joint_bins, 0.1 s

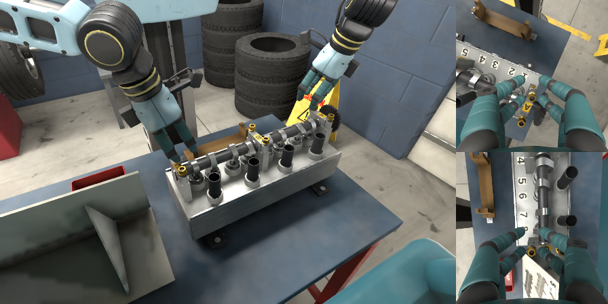R joints 92 49 -108 113 -88 59 -116, 424 -106 194, 0 29 -96, 100 -3 0, 20, tips 19 -18 131, 19 18 131, -19 18 131, -19 -18 131. L joints 67 57 -76 103 -88 95 157, 409 236 201, -28 -11 -96, -37 93 1, 20, tips 19 18 131, 19 -18 131, -19 -18 131, -19 18 131. Torso joints 803. Base. Camera 796 -202 509, -66 35 -66, 48 88 0

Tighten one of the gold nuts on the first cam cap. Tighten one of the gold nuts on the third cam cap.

128 128 128 128 128 128 128 46 128 128 128 128 128 128 128 128 128 128 128 128 128 128 128 128 128 128 128 45 128 128 128 128 128 128 128 128 128 128 128 128 128 128 128 128
